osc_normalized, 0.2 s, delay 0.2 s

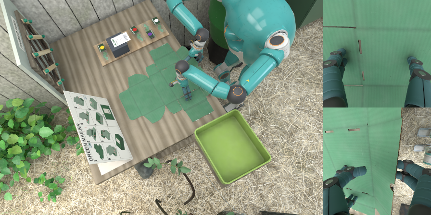R 410 -29 37, 29 0 -96, -96 -2 -29, 44, tips 0 -29 130, 12 32 132, -12 32 132. L 532 84 16, 2 0 -100, -3 -100 0, 126, tips 0 76 145, 12 -74 146, -12 -75 146. Base. Camera 817 658 1254, -9 -39 -92, -89 45 -11

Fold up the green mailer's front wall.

[0.167, 0.004, 0.056, -0.006, -0.024, 0.001, 0.83, 0.000, 0.019, -0.009, 0.000, -0.015, -0.007, 0.000, -0.016, -0.007, 0.000, 0.000, 0.000, 0.000, 0.000, 0.000, -0.88, 0.000, 0.000, 0.000, 0.000, 0.000, 0.000, 0.000, 0.000, 0.006, 0.000, 0.000, 0.000]
